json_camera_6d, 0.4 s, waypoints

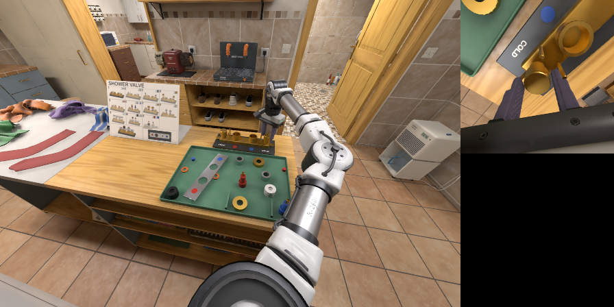R 185 -91 758, 1 74 67, -68 -49 54, 40. Base. Camera 1380, 0 -74 -67
{"arm": {"position": [0.185, -0.091, 0.758], "rotation": [-0.733, 0.463, -0.499, -0.681, -0.490, 0.544], "gripper": 0.040}, "base": [0.000, 0.000, 0.000]}

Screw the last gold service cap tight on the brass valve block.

{"arm": {"position": [0.185, -0.090, 0.758], "rotation": [-0.026, 0.674, -0.738, -1.000, -0.010, 0.026], "gripper": 0.040}, "base": [0.000, 0.000, 0.000]}
